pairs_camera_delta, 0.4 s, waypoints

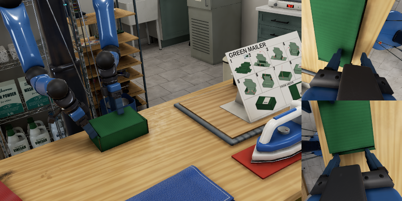R -248 119 1266, 40 72 56, 51 33 -79, 80. L -147 39 1371, 19 93 32, -50 -19 85, 61. Base. Camera 1624, -11 -89 -44

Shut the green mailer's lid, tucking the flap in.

R: position x=+0 y=+9 z=+5 rotation rx=+0.2 ry=-0.2 rz=+0.0 grip=+1 | L: position x=+0 y=+14 z=+12 rotation rx=+0.5 ry=-0.2 rz=+0.3 grip=-1 | base forward=+0 left=+1 turn_left=+0.0
